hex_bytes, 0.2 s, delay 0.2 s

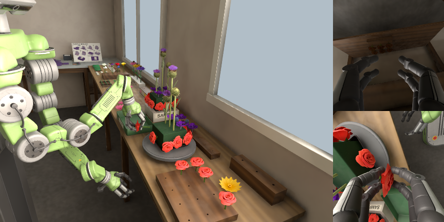R -129 535 1006, 25 96 12, -97 26 -2, 11, tips 19 -15 145, 18 12 146, -18 13 146, -18 -12 146. L -162 820 867, 62 70 36, -34 -18 92, 44, tips 19 30 146, 18 -30 147, -18 -30 147, -18 30 146. Base. Camera 1530, 2 40 92, 100 -4 0

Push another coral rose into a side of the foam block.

7C98338A180983777CFFE80080080080080080080080D804800800800800800800800800800A6A800800800800800800800800800800800800800800800
